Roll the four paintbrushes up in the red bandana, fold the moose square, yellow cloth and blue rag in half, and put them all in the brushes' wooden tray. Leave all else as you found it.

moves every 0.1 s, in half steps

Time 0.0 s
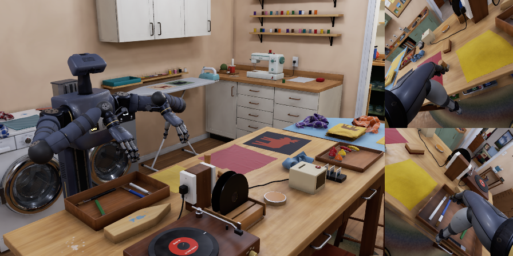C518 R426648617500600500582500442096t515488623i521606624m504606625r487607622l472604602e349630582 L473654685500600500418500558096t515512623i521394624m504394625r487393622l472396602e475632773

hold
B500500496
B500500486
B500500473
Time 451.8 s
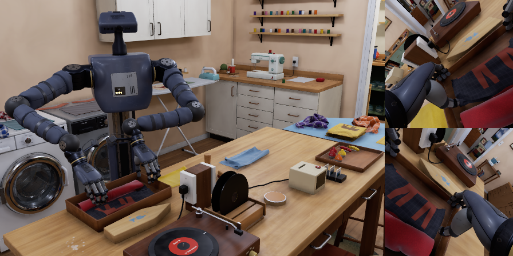C518 R407664553500600500580500440066t515506624i521587625m504588626r487588622l473588609e321590605 L446664595500600500433500574066t515494625i521413625m504413625r487413622l472411609e499610654

R505506510504492504500t500512500i500488500m500488500r500488500l499489500 L494506496502508504500t500489500i500512500m500512500r500512500l500512500
R505508512504492504500t500511500i500488500m500488500r500488500l499491499 L494508496504510504500t500490500i500512500m500512500r500512500l500510500
R507508512504490504500t500509500i500488500m500488500r500488500l500490500 L492508496504512504500t500490500i500512500m500513500r500512500l500511500
R505508512504490504500t500509500i500488500m500487500r500487500l500488500e508492494 L490508495504512504500t500490500i500512500m500512500r500512500l500511500
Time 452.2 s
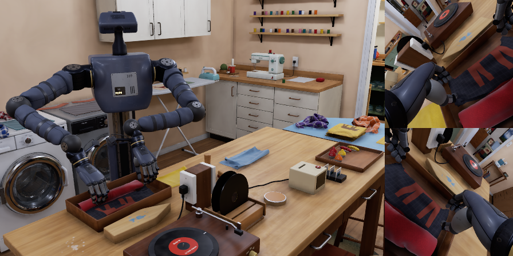C518 R408666556497600503584504446034t515522624i521570625m504571626r487571622l472573609e323590604 L445666594497600503439496579035t515480625i521430626m504430626r487430622l472427610e500611655

R505508512504490504500t500509500i500489500m500488500r500488500l500488500e508492494 L490508495504510504500t500490500i500511500r500511500l500511500
R507510514504490504500t500510500i500495500m500494500r500494500l500494500 L492508494504510504500t500489500i500506500m500506500r500505500l500506500
R507510514504490504500t500501500r500496499l500497500 L492510494504512504500t500497499i500502499m500502499r500504500l501504500
R505510512504490504500t500507498i500494499m500496499 L492510496504512504500t501487496i500508497m500506498
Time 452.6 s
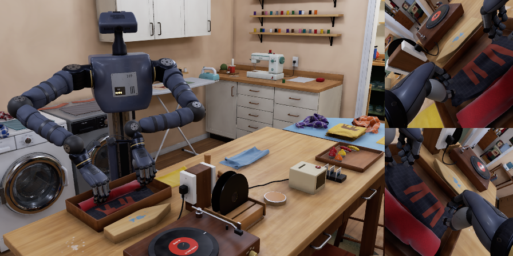C518 R409668559493600505588509452015t515531624i521561626m504561626r487561622l472563609e325590603 L443668593494600506446492584014t515468625i521440625m504439625r487439622l472437610e500611655

R505510512504490504500t500503500i500498500m500498500r500499500 L492512496504510504500t500497499i500502500m500501500
R505512512504492504500t500507499i500497499m500498499 L492512496504510504500t501487496i500506498m500503499
R505512512504492504500t501514495i499493497m500496498 L492512496504510504500t502481493i499509497m500504498
R505512512502492504500t500500501i500501500m499500500 L492512496504508502500t499504502i500497501m500499501
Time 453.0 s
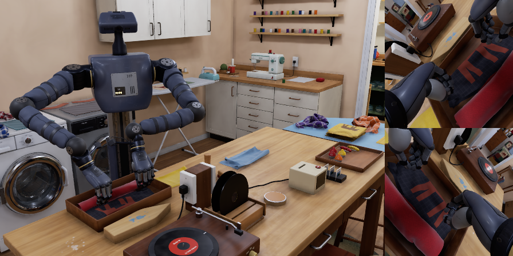C518 R410670562489599508590513459002t516540622i521555624m504557624r487560622l472562609e328591602 L441671592492599510453487587000t516456621i521446623m504444624r487441622l473438610e500611655

R505514510502492504500 L492512496504508502500t499508503i500497501m500499501
R503516510502494502500m500502501 L494514498502508502500t499509503i501496501m500497501
R504516508502496502500 L496516498502506502500
R502516504502496502500 L498516498502504502500t500502501m500499501
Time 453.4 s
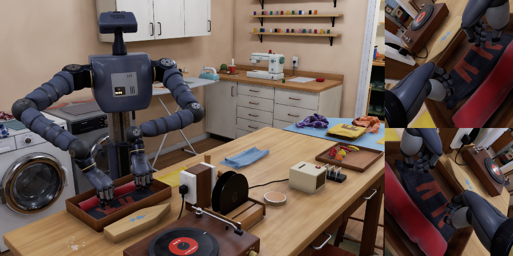C518 R411674564487599508592515463008t515535625i521558625m504558625r487560622l472562609e330592602 L439674591491599513458484590008t515464624i521441625m504441625r487441622l473438610e499612655

R502516502 L498516500e498500498
R500516500 L500516500
R500516500 L500516500
R500516500 L500516500
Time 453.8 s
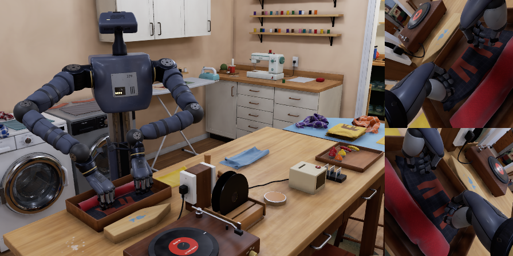C518 R411678564486599509592516464008t515535625i521558625m504558625r487560622l472562609e331594602 L439678591491599513459484590009t515465624i521441625m504441626r487441622l473438610e498613655

R500514502 L500514500
R500512502 L500512500
R500510500 L500510502
R500508500 L500508502
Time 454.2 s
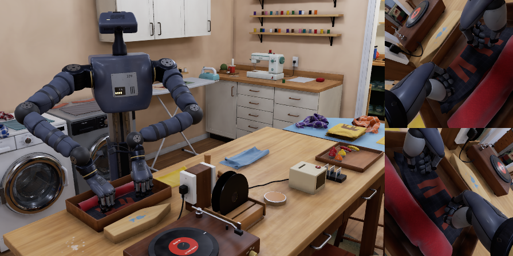C518 R411680564486599509592516465008t515535625i521558625m504558625r487560622l472562609e332596602 L439680591491599513459484590009t515465624i521441625m504441626r487441622l473438610e497614655

R500504500 L502506500
Lm500499500
Ri500501501m500501501
Ri500502501m500502501 Li499500501
hold
Li500499501m500498501
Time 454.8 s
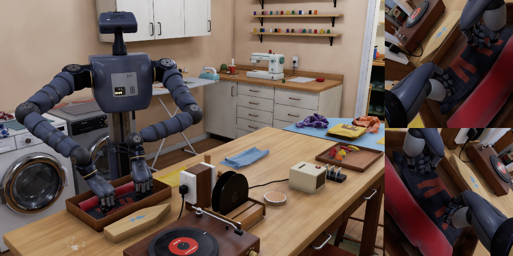C518 R411681564487599509592516464008t515535625i521558625m504558625r487560622l472562609e332596602 L439681591490599513459484590008t515465624i521443625m504442625r487441622l473438610e497614655

Li500498501
hold
Ri500503501
L500504502i500497501
R498504502m499502501 L498504504
R494504506 L494506508
R492504508 L489506511i501497500
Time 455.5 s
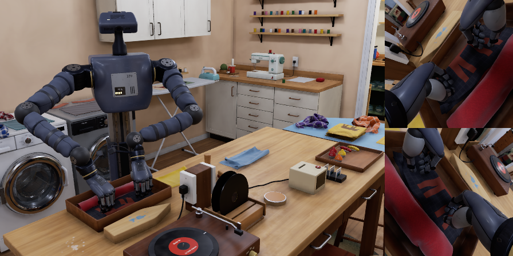C518 R410680565487599509592516464009t515535625i521559626m503559626r487560622l472562609e331596603 L439680591490599513459485590009t515465624i521442626m504440625r487441622l473438610e497614655

R489504509 L487506513
R489506509 L487506513
R489506509m501501500 L485504513
R489506509 L485504513i500499500
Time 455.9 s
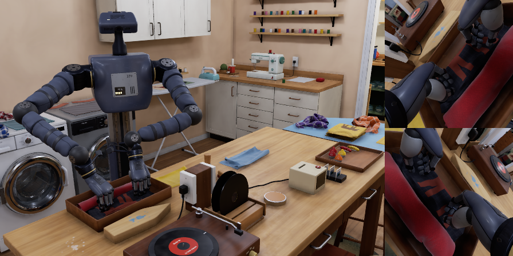C518 R409680566487599508592515464010t515535625i521560626m504560626r487560622l472562609e329596603 L436680594491599513459485590010t515465624i521440625m504440625r487441622l473438610e496615656

R489506509i500501500 L487506513
R490504507 L489506511
R492504506m500499500 L491504510i500500501m500500501
hold
